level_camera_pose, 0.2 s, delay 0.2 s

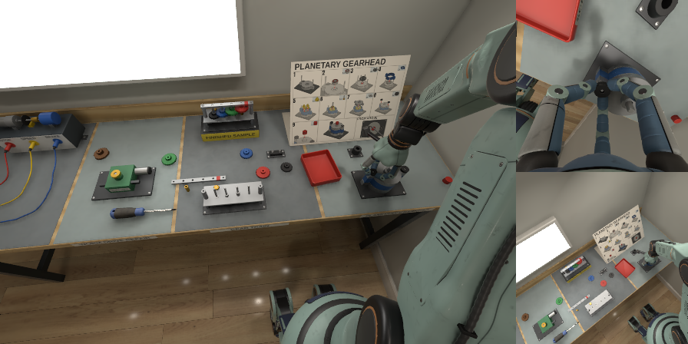R 376 611 388, 0 100 0, 99 0 13, 18, tips 0 -17 146, 16 8 147, -13 9 146. Base. Head -6 58. Camera 700, 0 84 53, 100 0 0
R594653347500600500599500513018t500500500i500500500m500500500 B500500500 E500500

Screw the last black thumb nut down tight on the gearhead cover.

R594652347500600500599500512015t500499500i501500500
